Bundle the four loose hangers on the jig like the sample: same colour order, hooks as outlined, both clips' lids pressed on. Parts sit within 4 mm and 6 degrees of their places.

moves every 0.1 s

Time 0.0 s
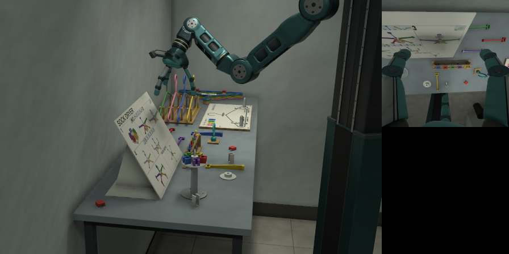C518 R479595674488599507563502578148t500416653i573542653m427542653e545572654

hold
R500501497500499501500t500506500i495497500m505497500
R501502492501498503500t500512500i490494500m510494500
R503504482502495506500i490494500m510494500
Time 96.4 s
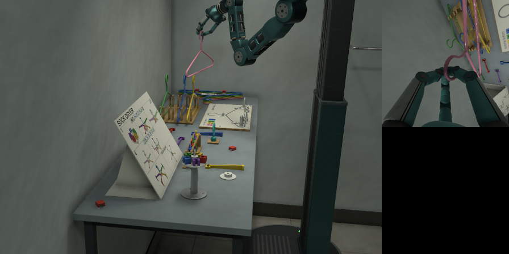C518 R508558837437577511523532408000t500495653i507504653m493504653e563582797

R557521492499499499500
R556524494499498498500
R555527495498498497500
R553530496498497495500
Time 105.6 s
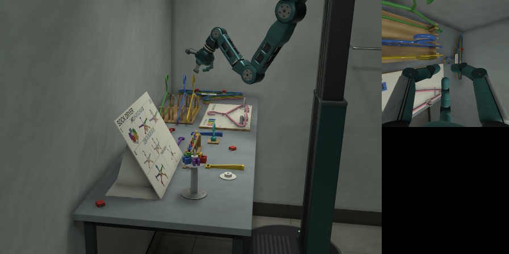C518 R509605839485571568565455561027t500479652i519511653m481511653e568598777

R492489501468542513500
R492489501468541513500
R492491501470538512500
R492494502472535510500
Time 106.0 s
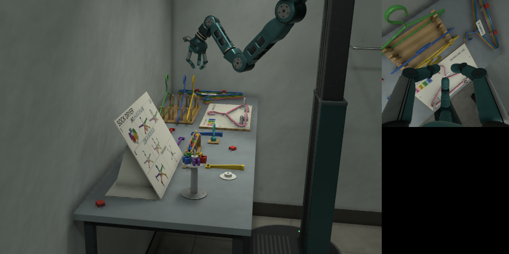C518 R506601838502595532597491522027t500479652i519511653m481511653e560586788

R492498502477529508500
R493501502482522507500
R496503502488515505500
R498503501493509503500
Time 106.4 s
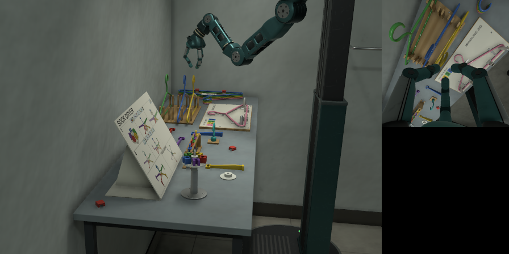C518 R503601839498600503599502488027t500479652i519511653m481511653e559581794

R499502500
hold
R500500500500500500500
hold
hold
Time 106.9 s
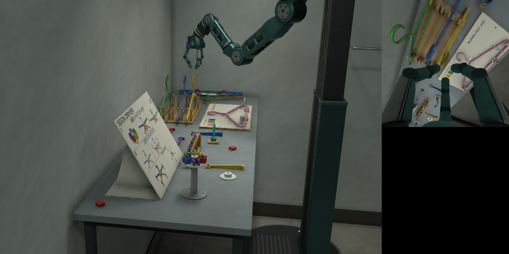C518 R503601838497600500599503484027t500479652i519511653m481511653e559581795

R501506500
R501513500
R501519500500500501500
R501521500
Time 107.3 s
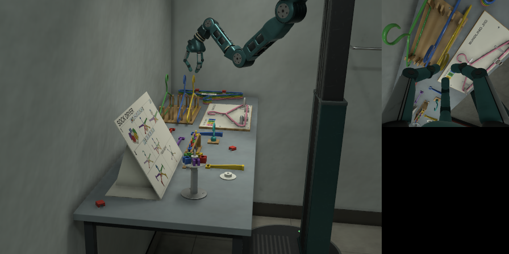C518 R503608839496600500599504484027t500479652i519511653m481511653e561583794

R500522499
R499520500
R500517500501500500500
R500513500t500503500i497498500m503498500
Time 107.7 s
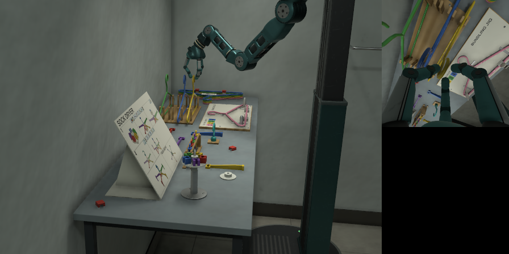C518 R503616839496600501599504484027t500479652i519511653m481511653e563587791

R499507499t500505500i495497500m505497500
R500503499t500505500
R500501500t500505500i495497500m505497500
R500501501t500505500i495497500m505497500
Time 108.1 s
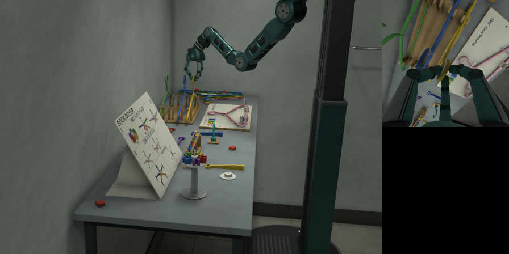C518 R503617838496600501599504484015t500485652i514508653m486508653e563587790

R500502501t500505500i495497500m505497500
R500502500t500505500i495497500m505497500
R500502499t500505500i495497500m505497500
R500502499t500505500i495497500m505497500
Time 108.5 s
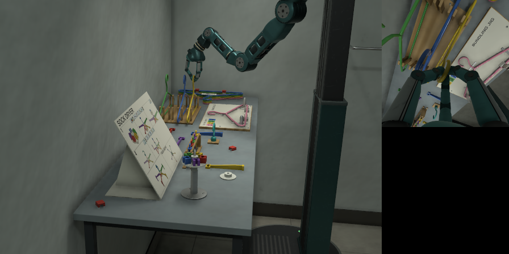C518 R503618838496600501599504484003t500490653i509505653m492505653e563588790

R500502500t500503500i495497499m505497499
Rt500503498i495497497m505497497
Rt500506496i492495494m508495494
Rt500509496i488493493m512493493
Rt500509496
hold
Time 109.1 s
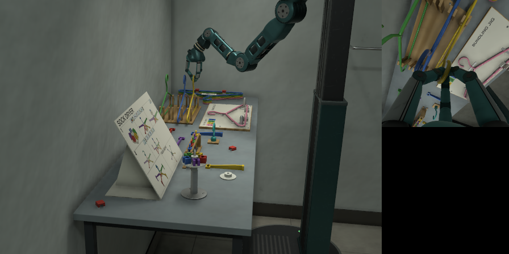C518 R503619839496600501599504484000t500492653i506504653m494504653e564588790

hold
R499494499499500499500
R499487499499500497500
R499477500499500494500
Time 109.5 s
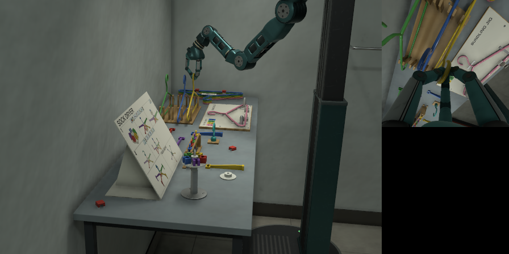C518 R503615838500600500599500484000t500492652i506504653m494504653e562586791

R499469499499500492500
R499465499498500491500
R500466499498500492500
R503472500499500493500t500509496
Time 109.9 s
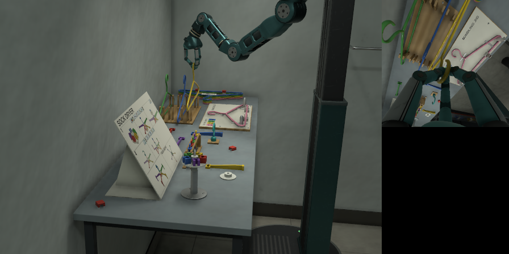C518 R503600838512599498598488484000t500492652i506504653m494504653e554576796

R507480499499500495500i488493493m512493493
R513490498499500497500
R520497497500500499500t500509495m512493492
R524502496i488493492
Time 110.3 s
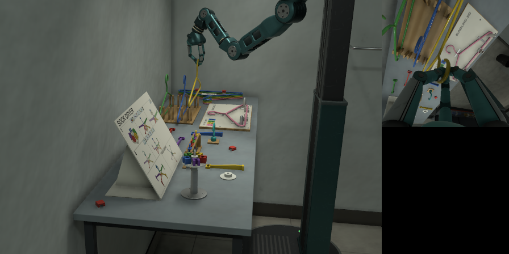C518 R510597837515599498598485484000t500493653i506504653m494504653e555575797

R523504497501501500500i487493492m513493492
R518506497501500503500t500510495
R512509498501499506500
R506516498501500506500
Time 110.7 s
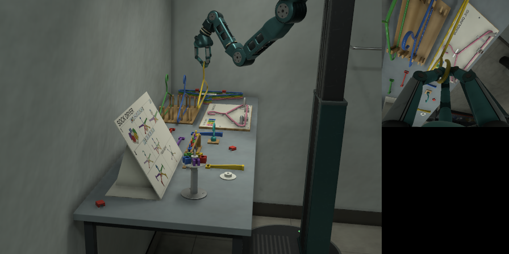C518 R517600836509600499598491484000t500493653i506504653m494503653e561582795

R502524499500500504500
R501531500500500503500
R501534500500500502500
R504531499500500502500
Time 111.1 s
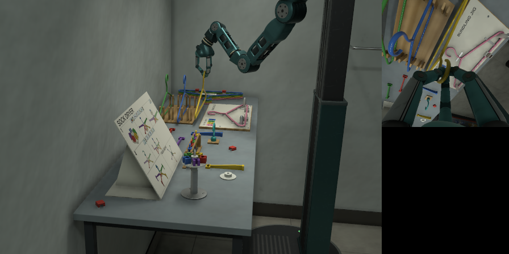C518 R517614836505600499599495484000t500493653i506504653m494503653e567589791

R509525498500500502500
R521517496500500502500
R532512495501500502500
R540511493500500502500
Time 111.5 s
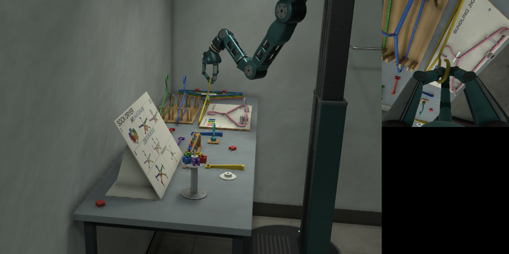C518 R525620835503600500599497484000t500493653i506504653m494503653e575596786

R545513493
R545518493500500501500
R542523493
R539528493499500499500
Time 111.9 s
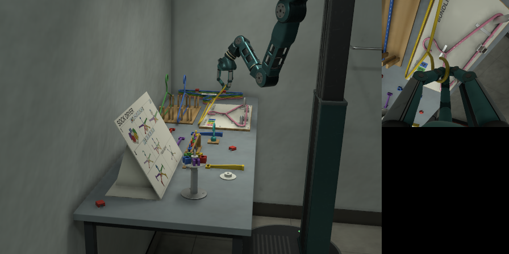C518 R547630831500600500599500484000t500493653i506504653m494503653e587604778

R536532494
R532536495
R528538496500500499500
R521536497500500498500
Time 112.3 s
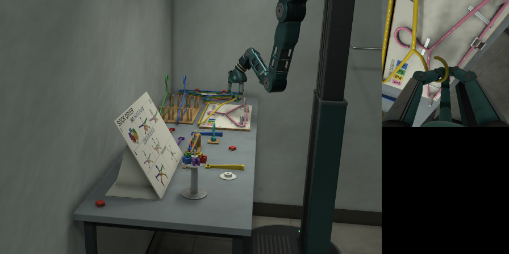C518 R560646829502600499599498484000t500493653i506504653m494503653e596608768

R515533498
R510528498
R506523499
R504518499500500500500
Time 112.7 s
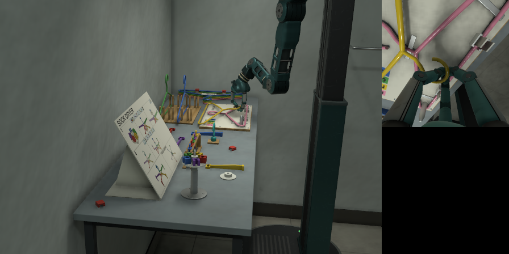C518 R564657828503600499599497484000t500493653i506504653m494503653e598609764

R503514499
R501508499
R500502500
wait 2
Rt500507496i490494493m510494493
Rt500498498i499499497m501499497
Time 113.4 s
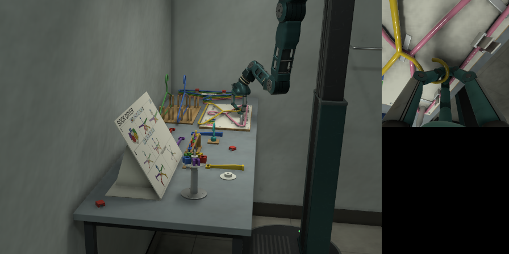C518 R565660828503600499599497484000t500493653i506504653m494503653e598609763

Rt500488500i509505499m491505499
Rt500486500i513507500m487507500
Rt500488501
hold
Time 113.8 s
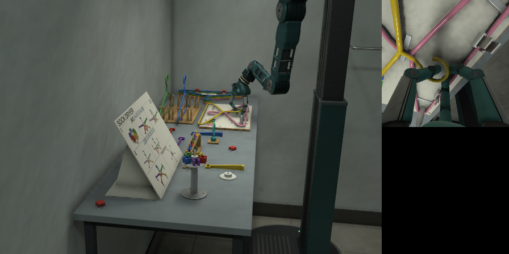C518 R565660828502600499599497484018t500481652i514508652m486508652e598609763

hold
hold
hold
hold
R500495500
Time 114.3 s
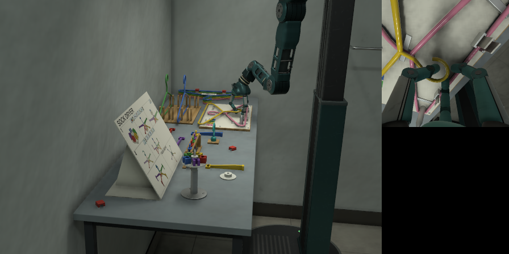C518 R565660828503600498599497484028t500478653i519511653m481511653e598609763

R500488500t500498500i502501500m498501500
R499481501
R497478500499499500500
R493481498499496499500
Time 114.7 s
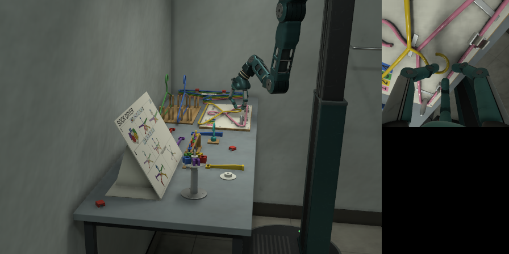C518 R564652828503600498599497486031t500476653i521512653m479512653e598609764

R487485496499492499500
R477489494498487499500
R468491492498483498500
R459494488497479497500
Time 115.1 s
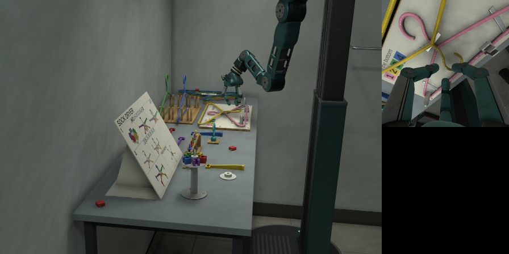C518 R553647825506600497600494507032t500476653i521512653m479512653e594607769

R453497486497476497500
R453499486498477497500
R459502486498479498500
R469504489498484498500
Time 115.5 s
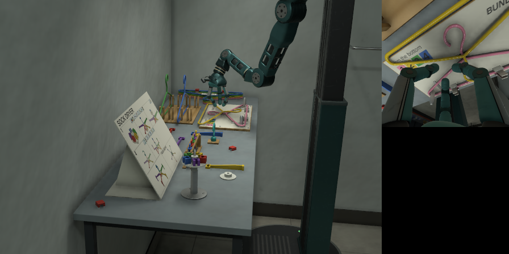C518 R534647819512599496591490540032t500476653i521512653m479512653e582603776

R478504492499488499500
R487506495500492500500
R494507497500496500500
R499505499
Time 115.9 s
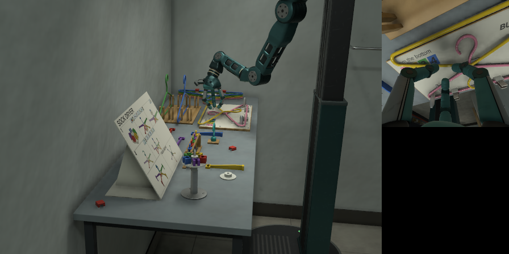C518 R529650817514599497587489549032t500476653i521512653m479512653e578601777

R500502500
hold
hold
hold
R501504500500500501500
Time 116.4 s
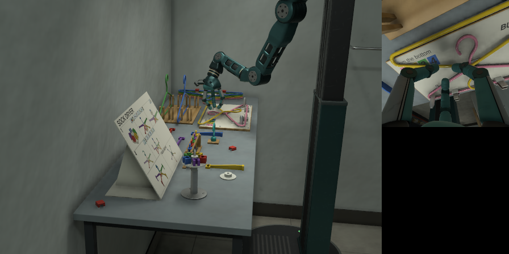C518 R529650817514599497587490549032t500476653i521512653m479512653e578601777

R503508501
R505514501499501501500
R505517501499501501500
R505517500499500501500
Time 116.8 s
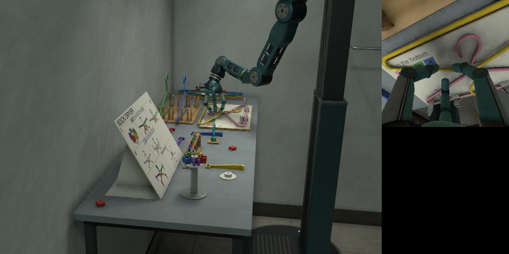C518 R531657817512599496587492548032t500476653i521512653m479512653e580602776

R503515500
R501512499
R501509499
R501505500
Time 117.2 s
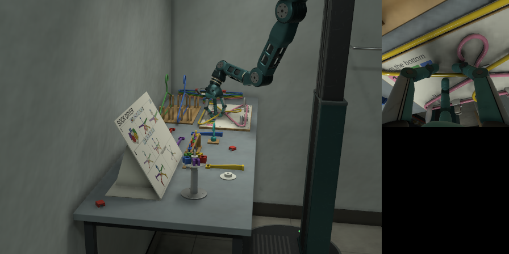C518 R531661817512599495587492548032t500476653i521512653m479512653e580603776

R501502500
R500500500
Rt500503500i497498500m503498500
Rt500505500i495497500m505497500
Rt500505500
